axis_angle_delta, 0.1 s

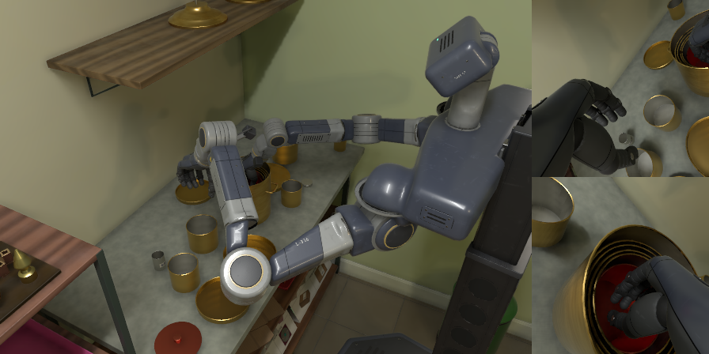R 612 28 99, -10 -5 -99, 92 38 -11, 8, tips 15 35 125, 21 58 125, 4 59 125, -13 59 122, -28 61 109. L 539 269 289, 0 0 -100, -97 24 0, 43, tips 15 -18 124, 21 -75 125, 4 -76 125, -12 -76 122, -28 -78 110. Base. Camera -154 879 970, 51 -63 -58, -78 -62 -1

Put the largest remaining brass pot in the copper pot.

right position: 0.0 0.0 4.6; rotation: -0.57 0.82 0.01 0.1; gripper: 0.9; thumb: 0.0 0.0 0.0; index: 0.0 0.1 0.0; middle: 0.0 0.1 0.0; ring: 0.0 0.0 0.0; little: 0.0 0.0 0.0
left position: 0.0 0.0 0.0; gripper: 4.3; thumb: 0.0 0.0 0.0; index: 0.0 0.0 0.0; middle: 0.0 0.0 0.0; ring: 0.0 0.0 0.0; little: 0.0 0.0 0.0
